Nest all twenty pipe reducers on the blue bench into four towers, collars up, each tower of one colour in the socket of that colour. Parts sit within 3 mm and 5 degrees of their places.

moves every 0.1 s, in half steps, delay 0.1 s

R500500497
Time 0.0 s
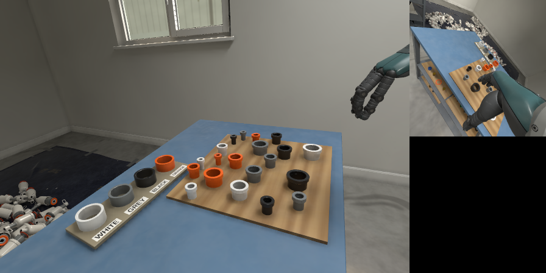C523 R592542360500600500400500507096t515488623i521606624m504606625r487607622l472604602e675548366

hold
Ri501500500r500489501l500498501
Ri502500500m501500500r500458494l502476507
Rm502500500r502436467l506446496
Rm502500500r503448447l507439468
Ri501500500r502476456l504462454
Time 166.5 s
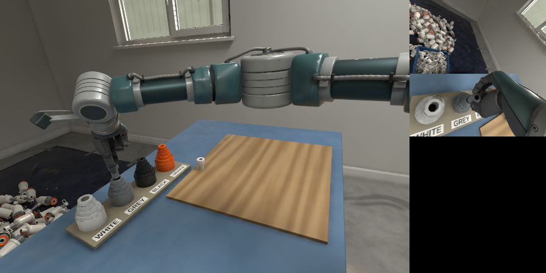C523 R434570377502600501461500592017t515530624i524562625m507563625r490542556l478542551e528520358

R503522498t501509497i499497499m500495498r500501500
R503518498t500503499i500499499m500498499
R503514498t500499500i500501500m500501500r500499500
R503508498t500499500i500501500m500501500r500499500
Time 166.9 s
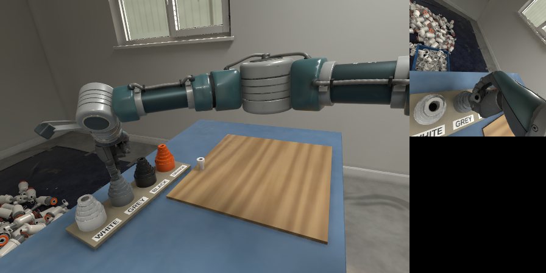C523 R435575377502600501461500592018t515530624i524562625m507563625r490543556l478542551e528523358

R503504498t500498500i500502500m500502500
Rt500498500i500503500m500502500
Rt500495500i500506500m500507500r500500501l500499501
Ri500506500m500508500r500498503
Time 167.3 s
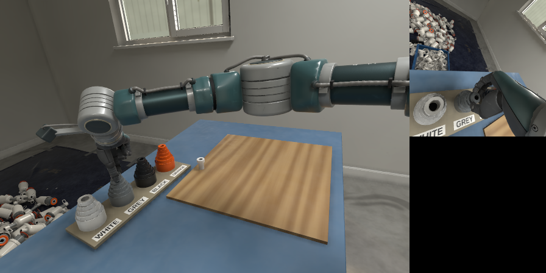C523 R435576377502600501461500592023t515527624i524565625m507565625r490542556l478542551e528523358

Rm500505500r500499506l501498505
R502494499m500501500l501499504
R504474499r500500503
R511454502500498500500r500500502l501499503
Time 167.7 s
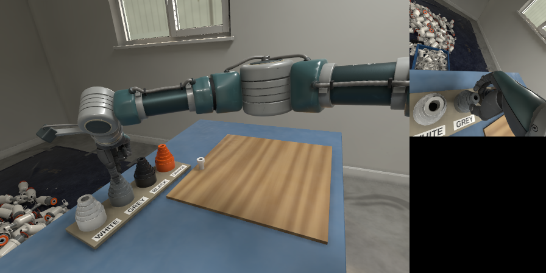C523 R435576378502600501461500592033t515524624i524570625m507572625r490540561l479540555e528523358

R540448520500494500500r500500502e540474543
R571456541500488500500t500499500i500501500r500500502l500499503
R594472557498484501500r500500502
R600488559498484501500r500500502
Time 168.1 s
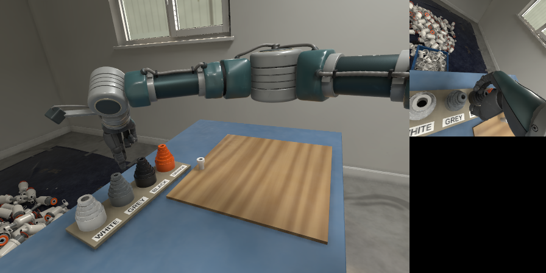C523 R442567382502600502457499590033t515523624i524571625m507571625r490540564l479539558e537519367

R600496559498484501500l500501501
R599498558500484500500
R599500558500482500500
R599500558498482501500
